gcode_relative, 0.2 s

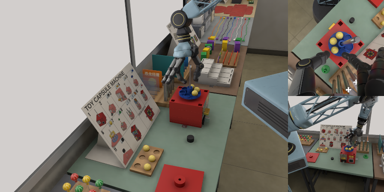R 657 142 190, -35 0 -94, -1 100 1, 36, tips 0 -31 176, 30 124 158, 0 29 178, -30 122 160. Camera -342 672 785, 82 -24 -52, -32 -94 -7

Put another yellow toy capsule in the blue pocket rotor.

G91 G1 X-4.2 Y37.4 Z6.9 A0.1 B-2.3 C0.7 S36.0
